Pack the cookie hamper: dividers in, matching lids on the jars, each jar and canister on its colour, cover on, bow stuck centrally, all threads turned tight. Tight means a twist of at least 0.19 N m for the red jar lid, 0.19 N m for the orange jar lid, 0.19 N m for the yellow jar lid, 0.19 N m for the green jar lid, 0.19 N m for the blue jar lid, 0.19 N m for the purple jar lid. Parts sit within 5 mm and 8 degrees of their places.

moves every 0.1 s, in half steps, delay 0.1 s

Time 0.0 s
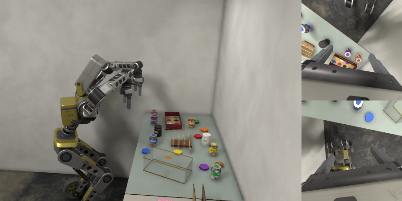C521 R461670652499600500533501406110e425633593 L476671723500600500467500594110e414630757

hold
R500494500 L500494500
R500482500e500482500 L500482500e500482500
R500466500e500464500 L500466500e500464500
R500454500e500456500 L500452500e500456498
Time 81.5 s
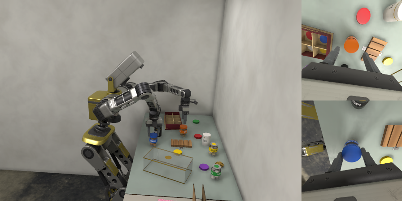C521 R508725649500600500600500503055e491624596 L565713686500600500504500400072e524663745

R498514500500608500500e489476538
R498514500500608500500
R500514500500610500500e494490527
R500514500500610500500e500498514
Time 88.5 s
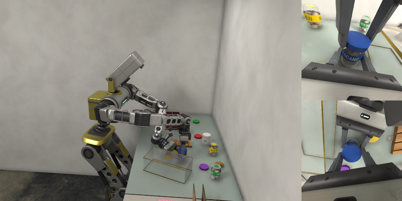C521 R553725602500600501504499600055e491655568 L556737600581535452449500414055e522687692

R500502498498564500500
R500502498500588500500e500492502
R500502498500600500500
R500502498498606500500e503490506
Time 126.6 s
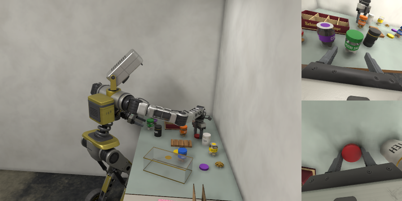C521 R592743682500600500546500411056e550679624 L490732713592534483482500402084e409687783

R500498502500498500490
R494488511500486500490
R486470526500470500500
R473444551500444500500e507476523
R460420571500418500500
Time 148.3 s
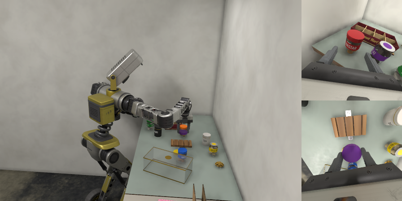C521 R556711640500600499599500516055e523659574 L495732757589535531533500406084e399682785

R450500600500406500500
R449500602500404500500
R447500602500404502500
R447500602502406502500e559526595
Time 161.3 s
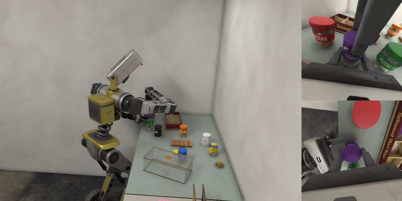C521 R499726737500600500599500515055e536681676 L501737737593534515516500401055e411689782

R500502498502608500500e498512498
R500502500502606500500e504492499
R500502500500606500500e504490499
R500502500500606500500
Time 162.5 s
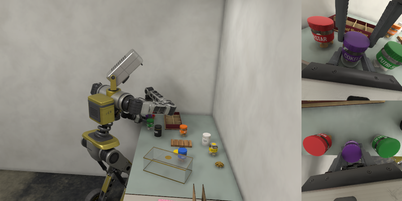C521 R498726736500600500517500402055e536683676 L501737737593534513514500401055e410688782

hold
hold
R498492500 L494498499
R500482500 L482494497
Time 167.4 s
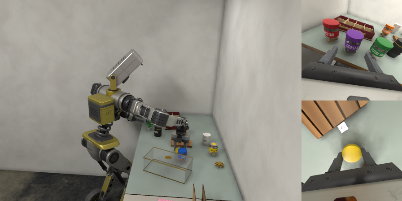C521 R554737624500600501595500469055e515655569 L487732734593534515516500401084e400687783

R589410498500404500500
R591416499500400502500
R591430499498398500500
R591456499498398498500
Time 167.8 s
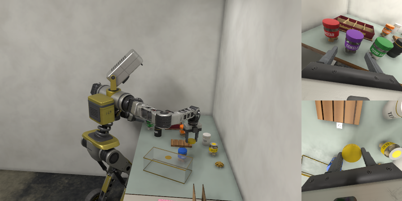C521 R573718624499600501593501536056e521659573 L487732734593534515516500401084e400687783

R589476498500400500500
R583490500500408500500
R575500500500420498500
R553502499498442498500
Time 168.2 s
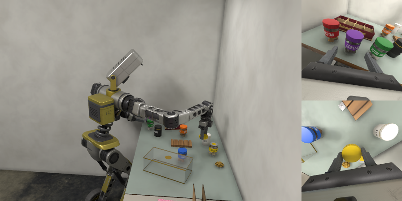C521 R592712624498600501544500590055e533663583 L487732734593534515516500401084e400687783

R533502499498464498500
R516502498498482498500
hold
hold
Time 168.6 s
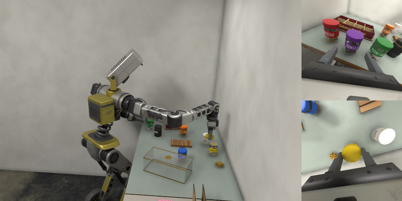C521 R600712624499600500515500599055e537664589 L487732734593534515516500401084e400687783

hold
R512512500500494500500
R525526497502488500500
R535542497500486500500
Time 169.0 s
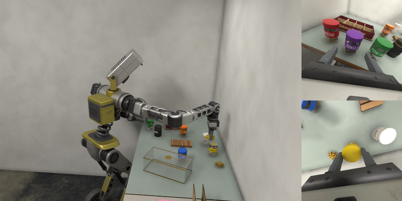C521 R602714624500600500511500599055e538665589 L487732734593534515516500401084e400687783

R535550495500486500500
R523548497500490500500
R508538499
R502528500
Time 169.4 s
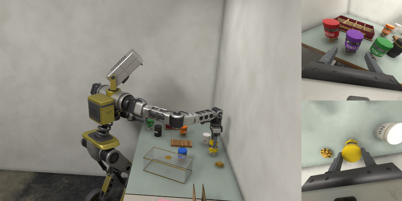C521 R608723623502600500503500600055e541667594 L487732734593534515516500401084e400687783

R500520500501504504500
R498514498499532504500
R498514500499562506500e507500509
R500514500499588504500e505496507
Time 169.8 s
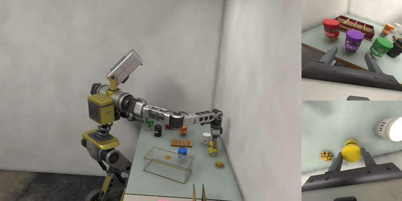C521 R608725623501600501519499598055e541668594 L487732735593534515516500401084e400687783

R500514500500602502500
R500514500500608502500
R500514500500610502500
R498514500500610502500
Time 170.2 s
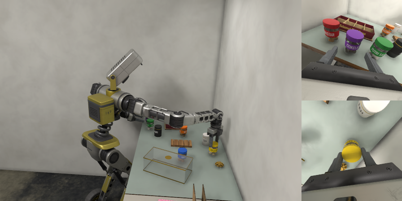C521 R608725623501600500581499559055e541667594 L487732735593534515516500401084e400687783

R498514500502610502500
R498514500502610502500
R498514500500610502500
R498514500500610502500
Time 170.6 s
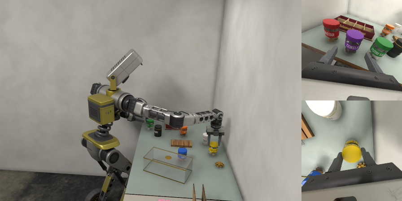C521 R608725623500600500598500481055e541668595 L487732735593534515516500401084e400687783

R498514500500610502500
R498514500500610502500
R498514500500610502500e498494498
R498514500502608500500
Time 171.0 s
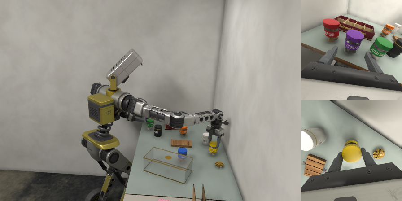C521 R608725623500600500553500415055e541668595 L487732734593534515516500401084e400687783

R498514500502608500500
R498514500502610502500
R498514500502610502500
R498514500502610500500
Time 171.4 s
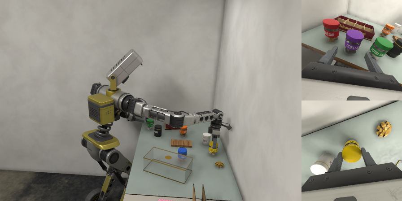C521 R608725623500600500475500403055e541668595 L487732735593534515516500401084e400687783

R498514500502610500500
R498514500502610500500
R500514500500610500500
R500514500500610500500
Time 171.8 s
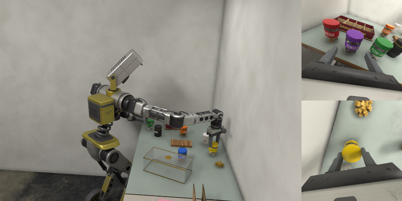C521 R608725623500600500412500452055e541668595 L487732735593534515516500401084e400687783

R500514500502608500500
R500514500500596500500
R500514500500578500500
R500512500500546500500
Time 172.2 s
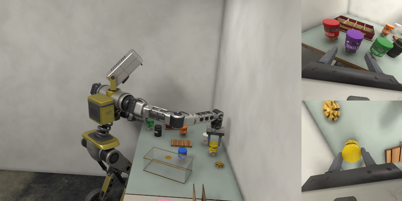C521 R608726623499600500403499524055e541669595 L487732734593534515516500401084e400687783

hold
hold
hold
R500502500 L516488502500498500500
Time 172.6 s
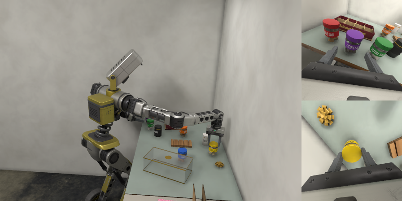C521 R608726623499600501407499536055e541669595 L487732735593534515516500401084e400687783

R498488502 L533472507500494502500
R497458510 L563448513500490500500
R497430522500500498500e503480505 L586428518500486500500e583464500
R493414548500498498500 L606424523500482500500e598456494
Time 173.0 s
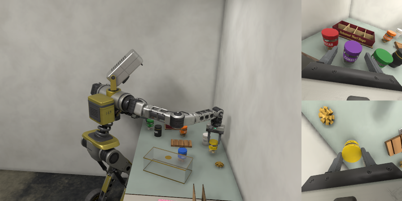C521 R607720624499600500407499536055e541668595 L497724737592534520522500402084e407685784

R487408575500494500500 L614432524500482500500e597460483
R482412596500492500500 L608452523500482500500
R481426608500490500500 L596474522500484500500
R483448605500490500500 L570490516500488500500
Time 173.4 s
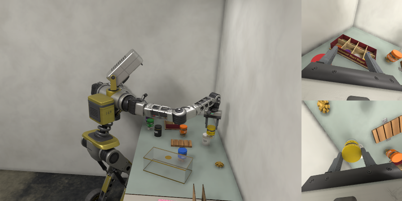C521 R604701642500600500405500532055e545664601 L521711742588534533535500406084e427677781

R485470593500492500500 L541500510500494500500
R489488565 L518502504500498500500
R492496539500498500500
R497500518 L500502500
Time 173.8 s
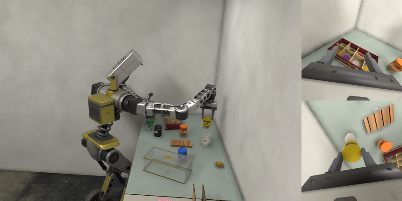C521 R601695659500600500404500527055e549663613 L529710744587534536539500408084e435677777

hold
hold
hold
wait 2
B500500493
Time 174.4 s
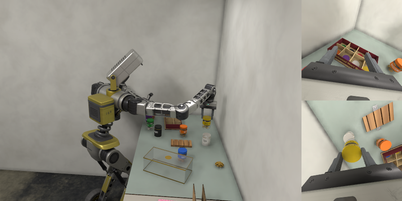C521 R601695661500600500404500527055e550663615 L529710744587534536539500408084e435677777

B500500480
R500500498 B500500465
R500500496 L500500498 B500500452
L500500498 B500500442
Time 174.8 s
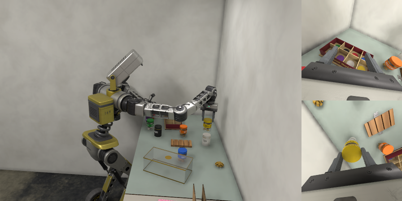C521 R600695648500600500406500534055e547663608 L535710736589534530532500405084e441677777

R498500498 L502500498 B500500435
R498500498 B500500430
L500500498 B500500428
R500498500 B500500429
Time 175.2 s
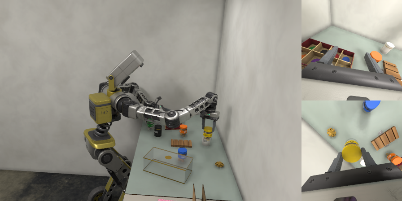C521 R593695613500600500415500552055e533663586 L547710713593534511512500401084e463677772

B500500434
B500500441
B500500451
R501500502 B500500463
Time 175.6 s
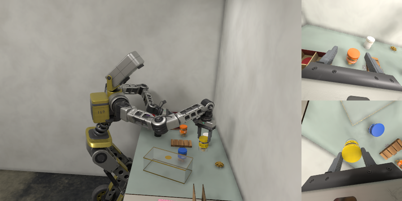C521 R580695582500600500427500568055e515663567 L554710689594534493492500400084e484677763

L499500503 B500500477
R501500504 B500500491
L500500504
hold
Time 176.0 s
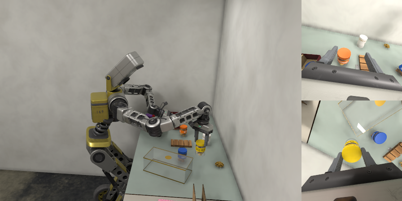C521 R575695574500600500431500572055e508663560 L556710682593534487486500401084e492677758

R500498500
hold
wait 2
E509500
E532500
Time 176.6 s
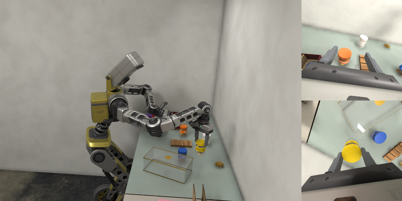C521 R575695574500600500431500572055e508663561 L555710682593534487486500401084e491677759

E562500
E585500
E589500
E571500
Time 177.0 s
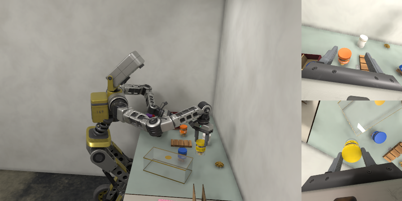C521 R575695574500600500431500572055e508663561 L556710682593534487486500401084e492677759

hold
hold
hold
hold
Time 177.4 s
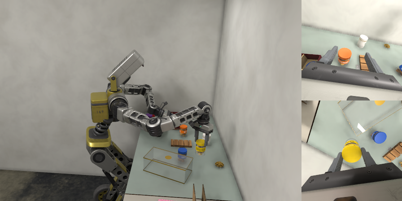C521 R575695574500600500431500572055e508663561 L555710682593534487486500401084e492677759

hold
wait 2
R498500504500488500500 L491500483500506500500
R495500510500472500500 L480500463500512500500
R489498515500448500500 L465502429500524500500
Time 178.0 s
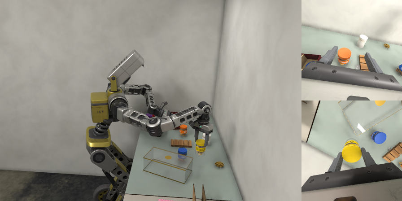C521 R575695574500600500428500569055e508663561 L555710681593534486485500401084e492677759

R484498523500424500500 L451510400500536500500
R482500529500408500500 L442532382500542500500
R480500531500400502500 L436556375500544500500
R480500531500396502500 L438576382500542500500
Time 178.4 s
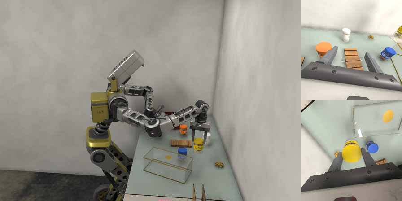C521 R572695579501600500403501523055e507664559 L545714661587534464462500408084e495680752

R480500533500396500500e493496491 L441582392500538500500
R480500533500396500500 L455566421500530500500
R480498531500396502500 L471542452500518500500
R480498531500396502500 L487522479498508500500
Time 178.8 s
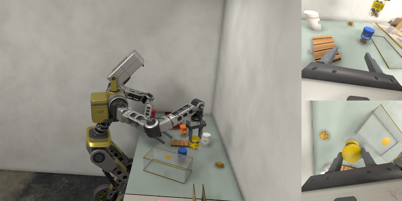C521 R568695586501600500415500447055e505664558 L533729638574534442438500422084e496690740

R480500533500396500500
R480500533500396500500
R480500531500396502500
R480500531500396502500e500494498
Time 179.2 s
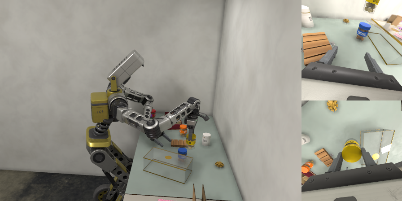C521 R563695593500600500478500403055e505664558 L531732636571534439435500424084e495692738

R480498533500396500500
R480498533500396500500
R480500533500396500500
R480500531500396500500
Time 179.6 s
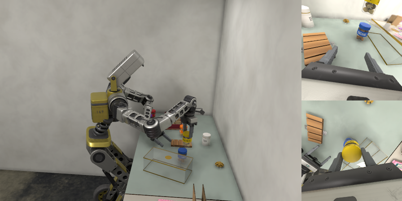C521 R558695600500600500554500416055e505664558 L531732636571534439435500424084e495692738

R480500531500396500500
R480500533498396502500
R480500533498394502500e508498507
R480498533500394500500e506494504
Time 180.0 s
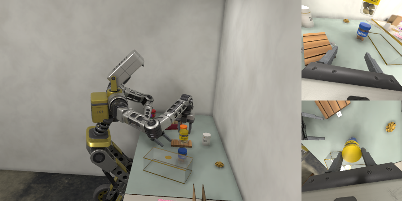C521 R554695607500600500598500479055e506665559 L531732636572534439435500424084e495692738

R480498531500396500500e504490500
R480500531500396500500e506490504
R480500533500396500500e510496507
R480510533500396502500e509502509
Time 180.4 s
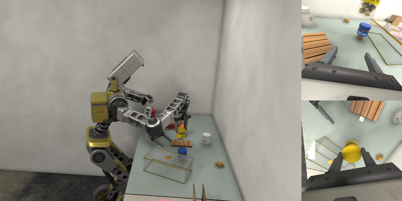C521 R549695614500600500583500555055e507663560 L531732636572534439435500424084e495692738

R480522533500396502500e508504507
R480544531500396500500
R480566531500396500500
R480584531500400500500
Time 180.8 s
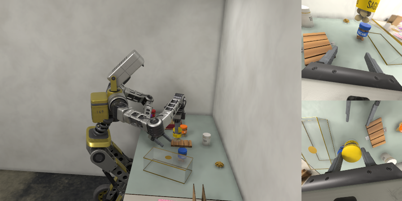C521 R545700621500600500519500598055e509664561 L531732636572534439435500424084e495692738

R482590529500408500500 L502500498
R487582521500428500500 L509504493
R491568513500452500500 L515508487
R496544506500474500500 L524512478
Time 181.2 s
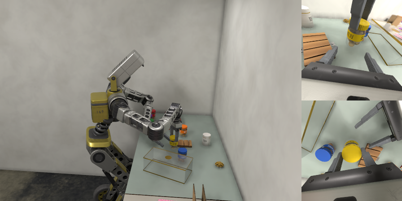C521 R541719627500600500454500589055e509671563 L532732635572534439435500424084e495692737

R498524502 L532514472
L532516472
R500502500 L530516476
R500500500500500500500 L523512482
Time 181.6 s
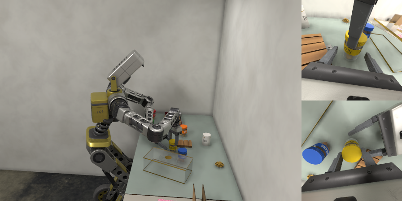C521 R540726628500600500444500583055e509674563 L538735630572534439435500424084e496694731

L515506487
L507502492
L500500496500500500460
L500500500502500500460
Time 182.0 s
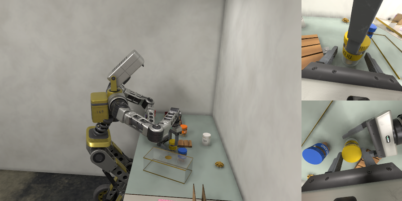C521 R540726628500600500444500583055e509674563 L542737626572534439435500424084e496694728

L502500502502500500460
L500500500500500500490
L500500500500500500490
L500500500500500500490
hold
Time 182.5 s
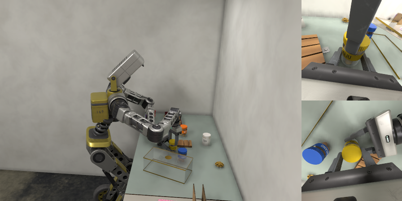C521 R540726628500600500444500583055e509674563 L542737626572534439435500424055e496694728

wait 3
R500500500500530500500
R500500500500564500500
R500500500500588500500e500500500
R502500500500600500500
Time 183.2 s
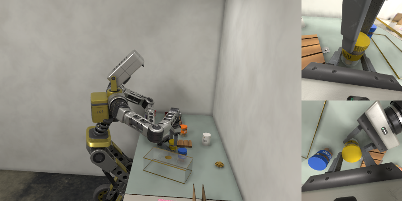C521 R540726628500600500473500596055e509674563 L542737626571534439435500424055e496694728

R500502500500606500500 L500500502500500500500
R500502500500608500500
R500502500500606500500e500496498
R500500500500606500500
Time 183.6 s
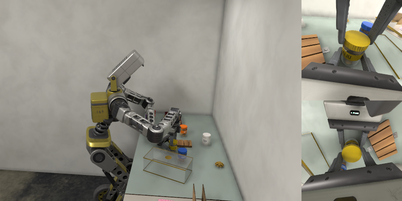C521 R540726628500600500550500587055e509675563 L542737626571535439435500424055e496694728

R500502500500608500500 L500500500
R500502498500608500500
R500502498500608500500
R500502500500606500500
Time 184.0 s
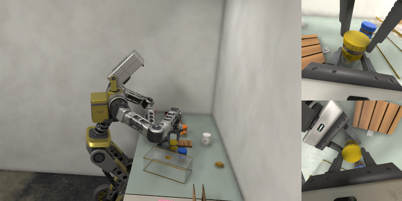C521 R540726628500600500597500524055e509675563 L542737626571535439435500424055e496694728

R500502500500606500500
R500502500500608500500
R500502500500608498500
R500502500500606498500e498496496
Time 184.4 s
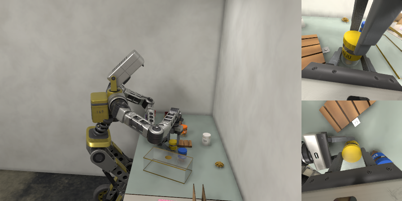C521 R540726628500600500584500446055e509677563 L542737626571535439435500424055e496694728

R500502500502606500500
R500502500502608500500
R500502500500608498500
R500502500500606498500
